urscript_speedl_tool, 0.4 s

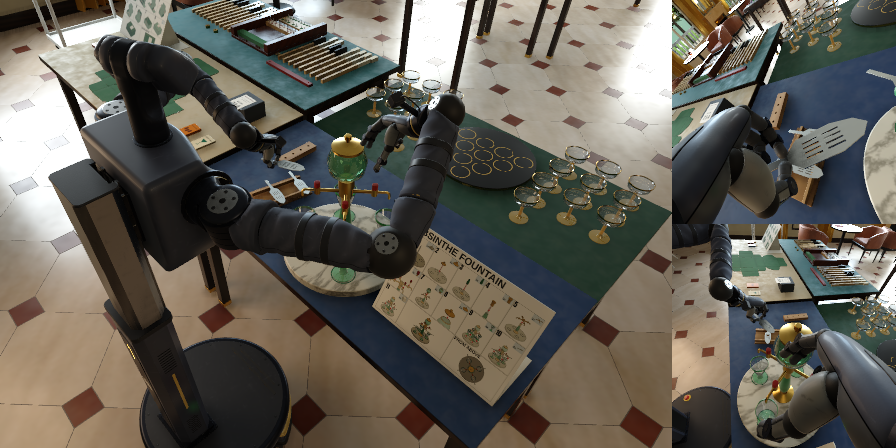R 96 672 922, -49 87 -10, -21 0 98, 80, tips 15 -1 125, 24 94 125, 6 94 125, -10 41 66, -22 39 59. L -176 954 1251, 13 99 8, -27 11 -96, 0, tips 18 -35 106, 19 -54 108, 7 -44 66, -10 -42 59, -22 -41 53. Base. Camera 1193, 1 70 72, 100 -2 0

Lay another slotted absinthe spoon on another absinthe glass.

speedl(in_tool([0.000, 0.000, 0.000, 0.00, 0.00, 0.00]), a=5) # right
rq_move(41) # right
set_thumb([0.000, 0.000, 0.000]) # right
set_index([0.000, 0.000, 0.000]) # right
set_middle([0.000, 0.000, 0.000]) # right
set_ring([0.000, 0.000, 0.000]) # right
set_little([0.000, 0.000, 0.000]) # right
speedl(in_tool([0.107, 0.206, 0.090, 0.10, -0.02, -0.44]), a=5) # left
rq_move(255) # left
set_thumb([0.000, 0.000, 0.000]) # left
set_index([0.000, 0.000, 0.000]) # left
set_middle([0.000, 0.000, 0.000]) # left
set_ring([0.000, 0.000, 0.000]) # left
set_little([0.000, 0.000, 0.000]) # left
set_base([0.000, 0.000, 0.000])
